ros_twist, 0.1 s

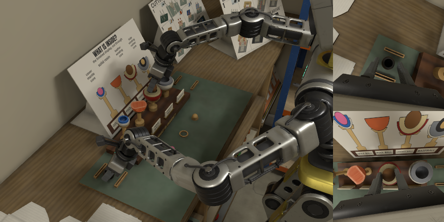R 617 36 147, 34 6 -94, 18 -98 0, 34. L 588 382 43, 49 9 -87, 17 -98 0, 50. Base. Camera 54 1018 992, 35 -68 -65, -89 -46 0

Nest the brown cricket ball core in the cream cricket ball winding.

right_twist: {linear: {x: -0.001, y: 0.000, z: -0.023}, angular: {x: 0.00, y: 0.00, z: 0.00}}
right_gripper: {position: 0.030}
left_twist: {linear: {x: -0.001, y: 0.001, z: -0.024}, angular: {x: 0.00, y: 0.00, z: 0.00}}
left_gripper: {position: 0.050}
cmd_vel: {linear: {x: 0.000, y: 0.000}, angular: {z: 0.00}}
